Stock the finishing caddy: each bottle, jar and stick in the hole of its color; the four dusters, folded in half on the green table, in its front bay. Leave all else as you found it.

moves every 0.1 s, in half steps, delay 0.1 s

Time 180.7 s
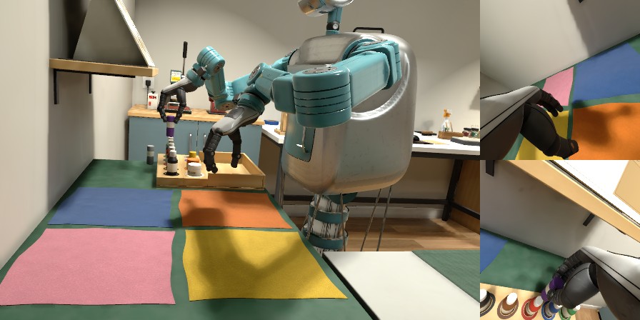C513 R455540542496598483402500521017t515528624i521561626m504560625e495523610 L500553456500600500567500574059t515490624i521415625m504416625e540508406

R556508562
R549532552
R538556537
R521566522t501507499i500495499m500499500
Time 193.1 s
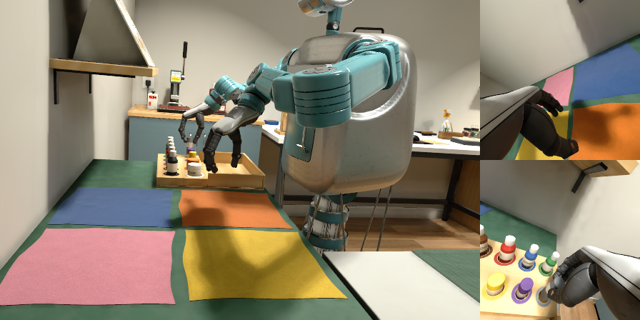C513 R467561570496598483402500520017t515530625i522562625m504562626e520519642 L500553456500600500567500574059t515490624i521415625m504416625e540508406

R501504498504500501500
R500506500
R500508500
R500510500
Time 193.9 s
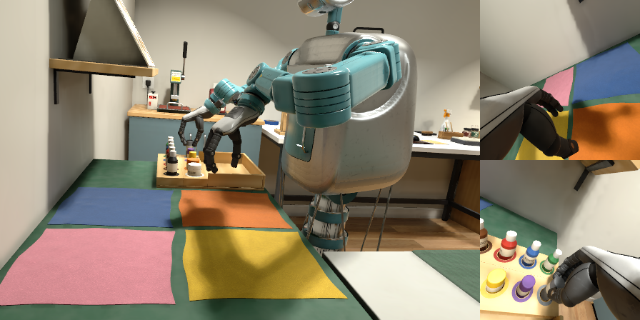C513 R467564570496599486402499520017t515530625i522562625m504562626e519521640 L500553456500600500567500574059t515490624i521415625m504416625e540508406

R500510500
R500510500
R500510500
R500510500
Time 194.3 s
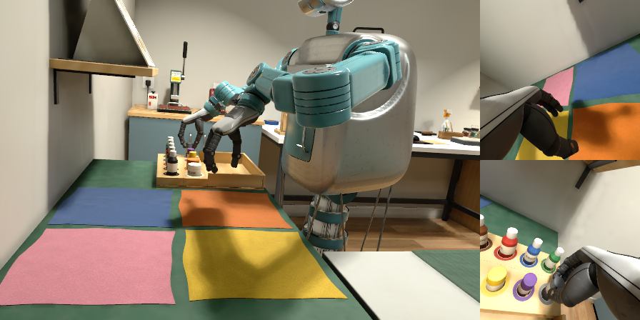C513 R467566570496599486402499520017t515530625i522562625m504562626e520522640 L500553456500600500567500574059t515490624i521415625m504416625e540508406

R500508500
R500508500502500501500
R500510500
R500510500
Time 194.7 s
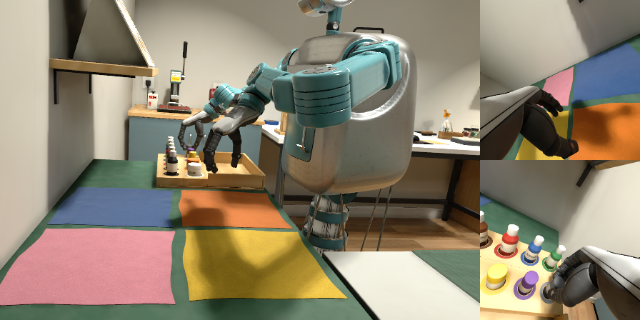C513 R467568570496599486402499520017t515530625i522562625m504562626e520523640 L500553456500600500567500574059t515490624i521415625m504416625e540508406

R500510500
R500500500
hold
hold
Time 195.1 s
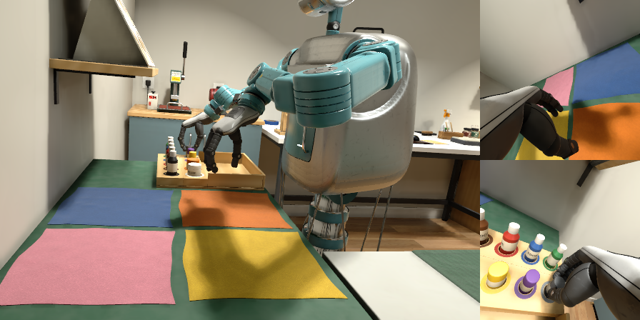C513 R467569569495599486402498520017t515530625i522562625m504562626e520523640 L501553456500600500567500574059t515490624i521415625m504416625e540508406

hold
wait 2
Rt501505499i500498499m500497499
Rt500501500i500499500m500499500
Rt500499500i500501500m500501500
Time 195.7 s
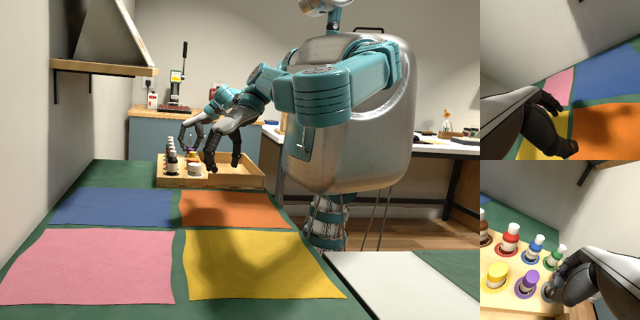C513 R467569569496599486402498520017t515530625i522562625m504562626e520523640 L500553456500600500567500574059t515490624i521415625m504416625e540508406

Rt500499500i500502500m500502500
Rt500498500i500503500m500503500
Rt500497500i500503500m500503500
Rt500493499i500507500m500508499
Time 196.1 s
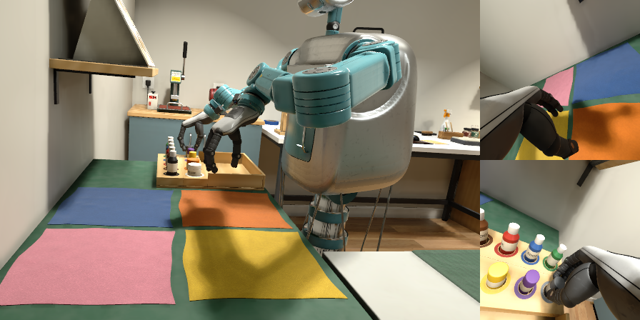C513 R467569569496599486402498520021t515528625i522564625m504564626e520523640 L500553456500600500567500574059t515490624i521415625m504416625e540508406

Rt500493499i500508500m500509499
hold
Ri499503500m500503500
hold
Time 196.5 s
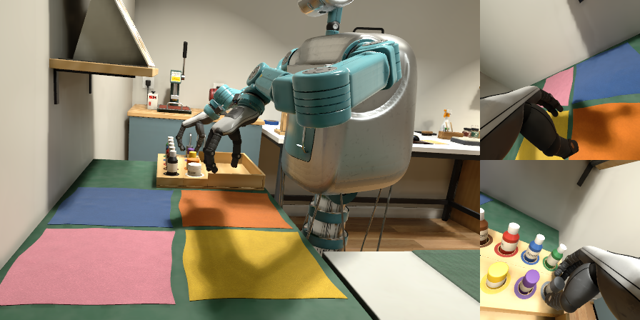C513 R467569570496599486402498520037t515521624i522572626m504573625e520523640 L500553456500600500567500574059t515490624i521415625m504416625e540508406

hold
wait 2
R502490501498500499500 L498502499500502500500i500501500
R500476503 L497504498500504500500t500499500e502488494
R502458501496500499500 L496506495500506500500m500501500e504480491
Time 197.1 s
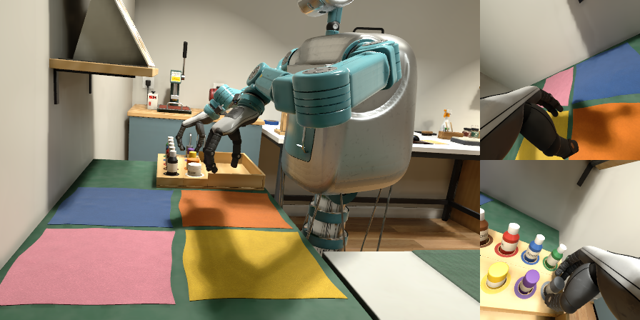C513 R467568570496599486402499520038t515520624i521573626m504574625e520523640 L500553456500600500568500574059t515490624i521416625m504416625e540508406

R503446495496498499500 L493506493500510500500t500498500i500502500m500502500e511482488
R511452464498494499500 L493510490502512501500t500496500i500503500e519492487
R520466431501488498500t500501500i500499500m500499500 L491514489502516501500t500498500i500502500m500502500e524494483
R524478407504486498500 L488516486500520500500t500497500i500502500
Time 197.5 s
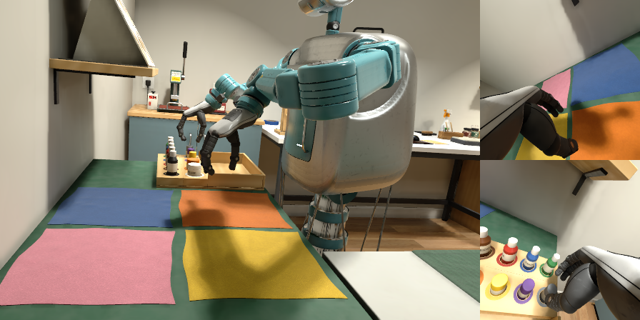C513 R468559567497599484402500519038t515520624i521573626m504574625e518521639 L499554455500600500572500569056t515488624i521418625m504417625e543504403

R527484399506484499500 L484516484500520500500t500493500i500505500m500503500
R529486398507484500500 L484516484502520501500t500499500i500501500m500501500
R527488396506484499500e444528392 L486518485502522501500t500495500i500504500m500503500
R521492395506484499500e450516391 L486518485502522501500t500501500i500501500
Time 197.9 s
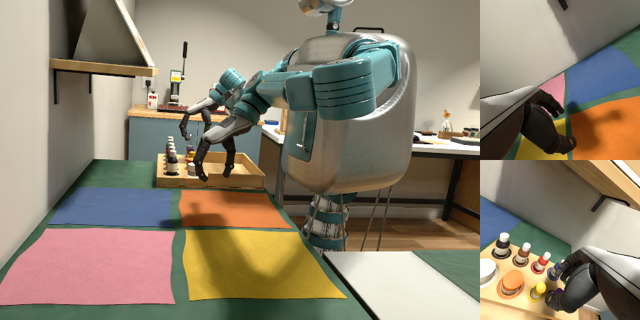C513 R474555546499599487400500508036t515521624i521572625m504573625e506531620 L496558452500600501582500558048t515484624i521421625m504420625e548503400

R514496394506484499500t500499500i500499500 L486518485502522501500t500498500i500502500m500501500
R512500393506486499500t500504500i500497500m500498500 L486516485502522501500t500492499i500505499m500503499
R509502394504486501500t500501500i500499500m500499500 L487518484502522501500t500498500i500503500m500505500
R506504394504486501500t500503500i500498500m500498500 L486518485502520501500t500497500i500503500m500502500
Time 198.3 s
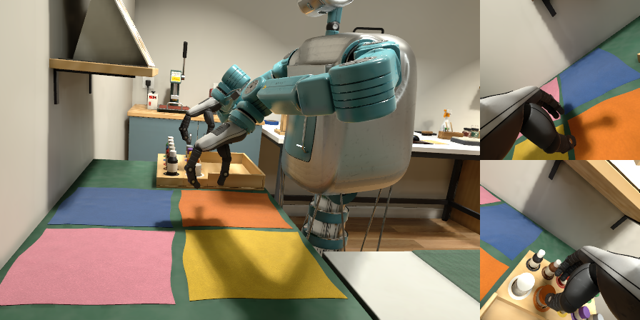C513 R478554524501600492400501496035t515521624i521571625m504572625e497534596 L493562449499600501590500543043t515481624i521424625m504422625e554503397

R506504394504486501500t500499500i500501500m500501500e482478408 L488516486502520501500t500501500m500501500
R508506403503488500500m500501500e475458421 L488514486502518501500t500499500
R507510414502490501500m500501500e479454436 L489514487502518501500t500495500i500503500m500502500
R502528438502492501500e494480457 L490512490500516500500t500501500i500499500m499500500
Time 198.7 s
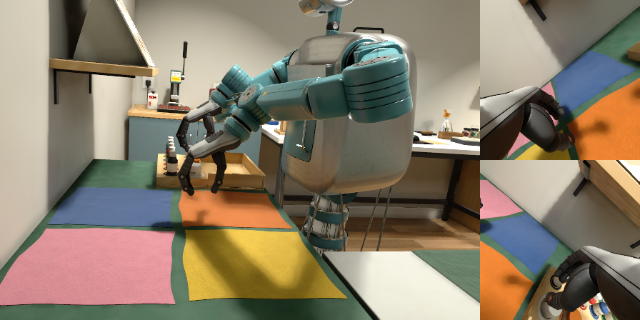C513 R479554502501600496401501487034t515522624i521571626m504572625e493530576 L490565445499600502596500530038t515479624i521427625m504425625e559502395

R501548461m500499500e506506477 L491510491500512500500t500497500i500502500m500502500
R499554477 L492508494502510501500t500501500i501500500m500503500
R498546486 L495506494502508501500i500501500
R499534492 L496504495500506500500
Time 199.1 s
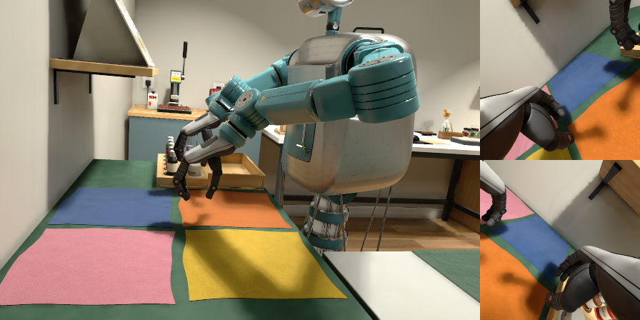C513 R480563492501600497401500483034t515522624i521571626m504571625e493529569 L488568444499600503598500520034t515477624i521429625m504427625e561502394

R501522496 L497504498t500501500
R500510497
hold
hold
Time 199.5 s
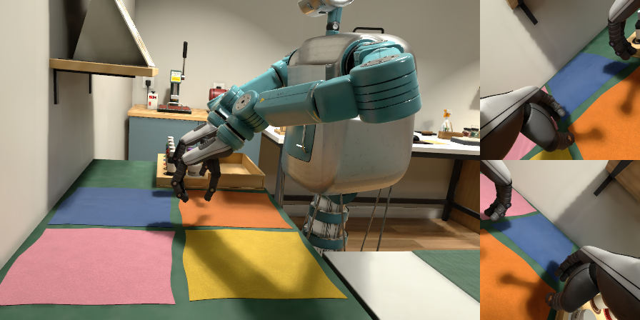C513 R479568490501600497401500483034t515522624i521571626m504571625e495531569 L487568443499600503599500517034t515478624i521429625m504428625e561502394

hold
B496500500
B483500500
L503498500 B467500500
B456500500
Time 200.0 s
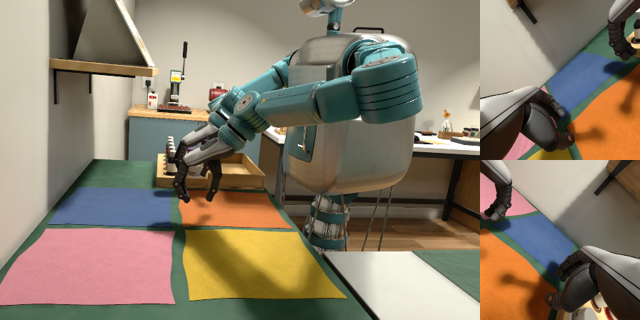C513 R481569491501600497401501483034t515522624i521571626m504571625e497531569 L489569444500600503599500517034t515478624i521429625m504428625e564502395

B453500500
B458500499
B471500499
B488500500
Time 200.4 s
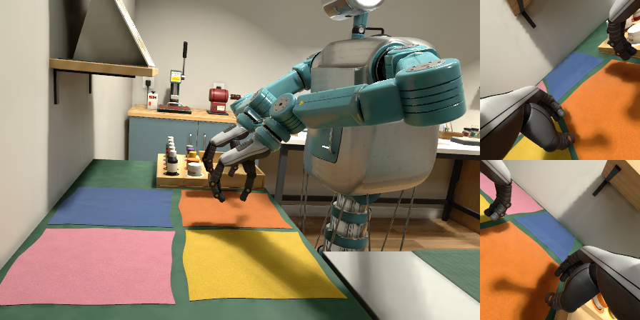C513 R501568496501600496401500483034t515522624i521571626m504571625e516531574 L509568448499600503599500517034t515478624i521429625m504428625e583502399

hold
hold
hold
hold
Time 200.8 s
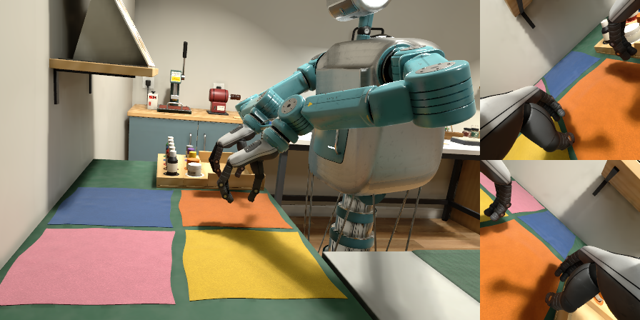C513 R504568496501600497401500483034t515522624i521571626m504571625e519531574 L512569449499600503599500517034t515478624i521429625m504428625e586502400

hold
hold
hold
hold
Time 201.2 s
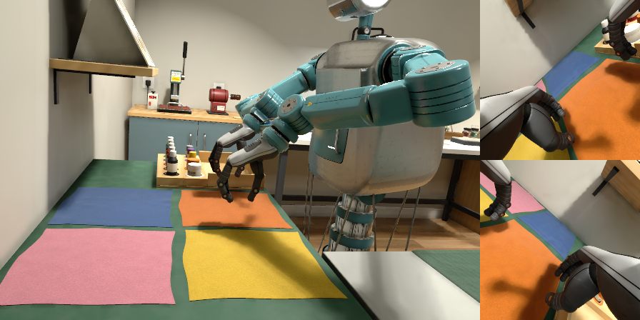C513 R504568496501600496401500483034t515522624i521571626m504571625e519531574 L512568449499600503599500517034t515478624i521429625m504428625e586502400

R500508500 L500508500
R499518502 L499518502
R500530503 L500528503
R500536503 L500534503
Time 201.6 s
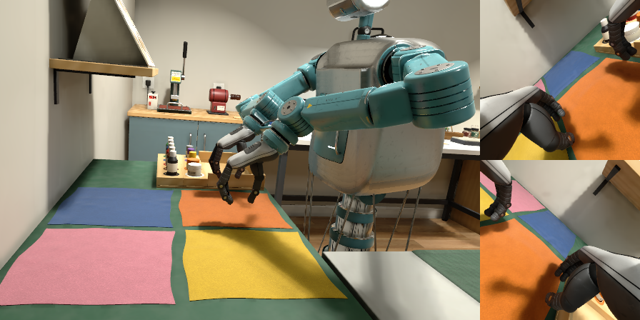C513 R504570496501600497401500483034t515522624i521571626m504571625e519531575 L512570449499600503599500517034t515478624i521429625m504428625e586503400

R499538502 L500536503
R499534502 L499534504
R499528504 L500528503
R500518503 L500518500
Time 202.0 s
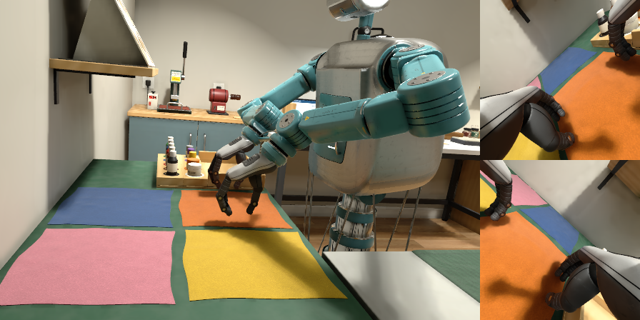C513 R504577497501600497401500483034t515522624i521571626m504571625e522535576 L512577450499600503599500517034t515478624i521429625m504428625e584506401

R500510500 L500510500
hold
R500500500
hold
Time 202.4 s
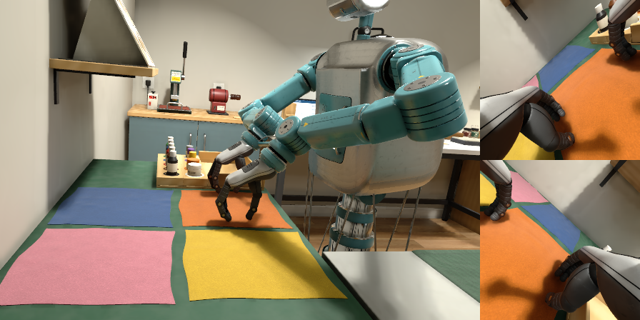C513 R504580497501600496401500483034t515522624i521571626m504571625e522536576 L512580450499600503599500517034t515478624i521429625m504428625e584508401

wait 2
R500502500 L500502500
hold
R500502500 L500504500
R500502500
R500504500 L500504500
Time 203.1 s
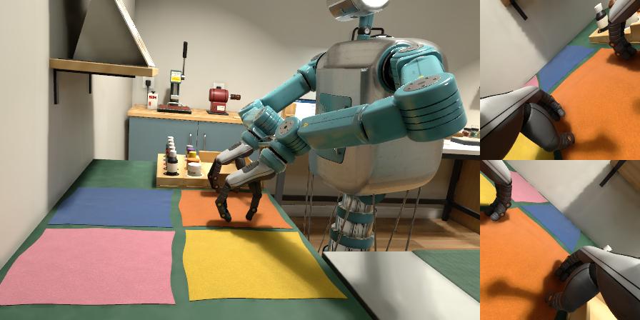C513 R504580497501600496401500483034t515522624i521571626m504571625e522536576 L512580450499600503599500517034t515478624i521429625m504428625e584508402

hold
R500502500 L502502501
R500502500 L500504500
Rt500502500i500497500m500497500 L500504500t500498500i500502500m500502500
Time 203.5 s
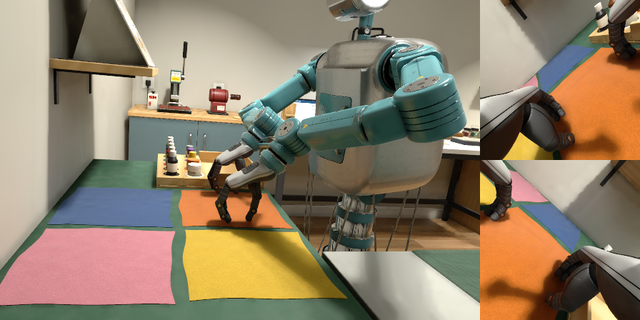C513 R504581497501600496401500483034t515522624i521571626m504571625e522536576 L512581450499600503599500517034t515478624i521429625m504428625e584508402

R500502500t500504500i500495500m500495500 Lt500495500i500504500m500504500
Ri500494500m500495500 Li500504500m500504500
Rt500504500i500494500m500495500 L500502500t500496500i500504500m500505500
Rt500503500i500494500m500495500 Lt500496500i500504500m500504500
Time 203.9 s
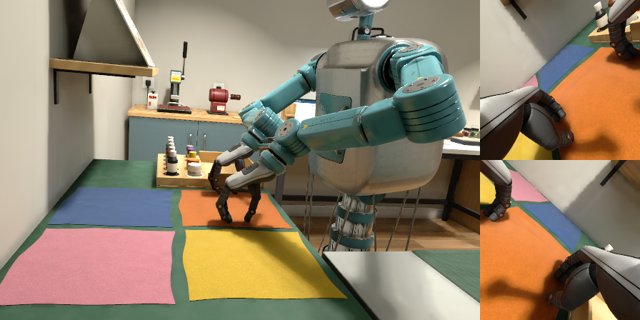C513 R504581497501600496401500483027t515525624i521567626m504567625e523536576 L512581450499600503599500517027t515474624i521432625m504432625e584508402

Rt500503500i500494500m500495500 L500504500t500496500i500504500m500505500
Rt500503500i500494500m500495500 Lt500495500i500504500m500505500
Rt500504500i500494500m500494500 Lt500495500i500504500m500505500
Ri500494500m500494500 Lt500494500i500505500m500505500
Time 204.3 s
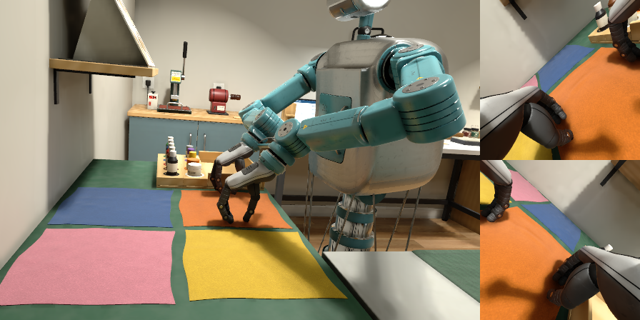C513 R504581497501600496401500483017t516528624i521559626m504561626e523536576 L512581450499600503599500517021t515472625i521437625m504435625e584508402

Rt499504501i500494500m500494500 L501504498t500498499i500505500m500506499
Rt499504500i500493499m500494499 L501502498i500505500m500506499
Rt500505500i500493499m500494500 Li500505500m500506500
Rt500506500i500495499m500495500 Li500505500
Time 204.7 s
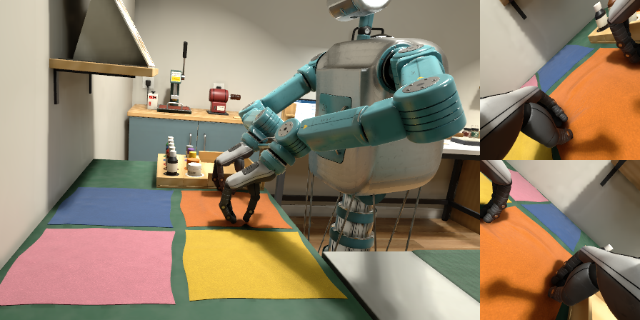C513 R504581497501600496401500483005t515533625i521552626m504553625e523536576 L512581450499600503599500517014t515471625i521443625m504441625e584508402

Rt500505500i500497499m500495500 L500502500i500506500m500505500
R500502500t500506500 Li500506500m500506500
Rt500507500 Li500506499
Rt500507500 Lt500496500m500502499
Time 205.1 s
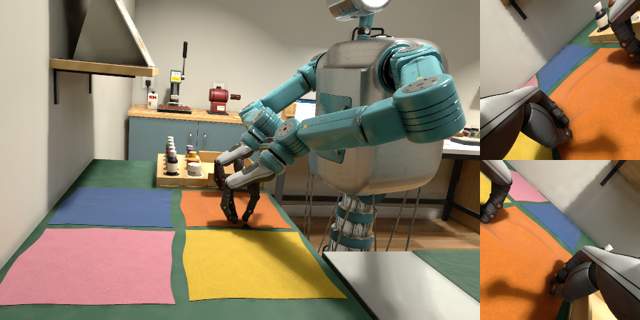C513 R504581497501600496401500483000t515538625i521549625m504547626e523536576 L512581450499600503599501517008t515470624i521448626m504446626e584508402

Rt500509499 Lt501488497i499507497m500504497
Rt501508497i500496499m500498499 Lt502481494i499511495m500507496
Rt501516494i499490496m500495498 Lt502482494i499511495
Rt502523491i498484493m501493496
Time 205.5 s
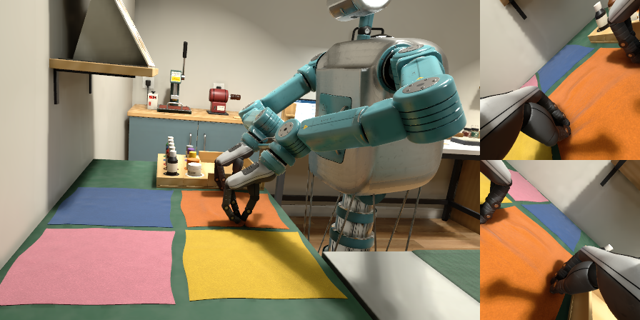C513 R504581497501600496401500483000t515541626i522551626m504547626e523536576 L512581450499600503599500517000t516463623i521454624m504451624e584508402

Rt502525491i497485493 L498502499m501504498
R500502500 Lt502486495i499511495m501504499
hold
Ri496487494 Lm500505498
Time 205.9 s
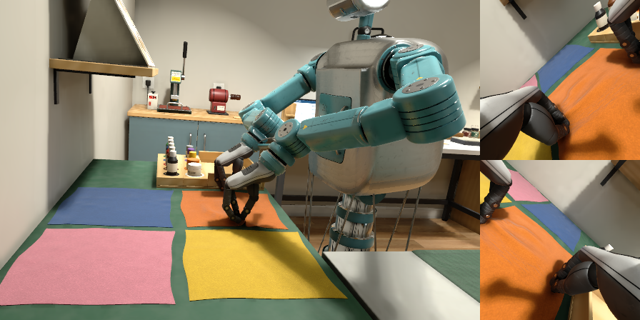C513 R504581497501600496401500483000t514543625i523547625m505546625e523536576 L512582450499600503599500517000t515462623i520454624m504451624e584508402

R498502499 L500504500t502484495i498511495m500505498
hold
L501502498m501505498
Li500512494
